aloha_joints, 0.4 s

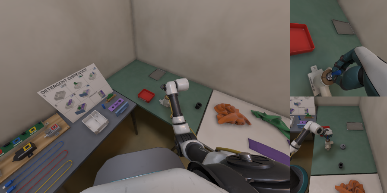R joints 21 8 97 5 -80 6, 546 -287 139, 2 0 -100, 100 -9 2, 3, tips 15 38 124, 24 55 125, 6 56 126, -9 41 57, -22 41 51. Torso joints 421. Base. Camera 71 -18 719, 63 -11 -77, -17 -98 0
[0.362, 0.143, 1.694, 0.080, -1.389, 0.099, 0.03, 0.015, 0.038, 0.124, 0.024, 0.055, 0.125, 0.006, 0.056, 0.126, -0.009, 0.041, 0.057, -0.022, 0.041, 0.051, 0.421, 0.000, 0.000, 0.000]

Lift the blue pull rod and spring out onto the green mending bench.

[0.380, 0.150, 1.760, 0.084, -1.446, 0.105, 0.00, 0.016, 0.052, 0.119, 0.022, 0.048, 0.122, 0.006, 0.049, 0.122, -0.010, 0.043, 0.056, -0.021, 0.041, 0.051, 0.421, 0.000, 0.000, 0.000]
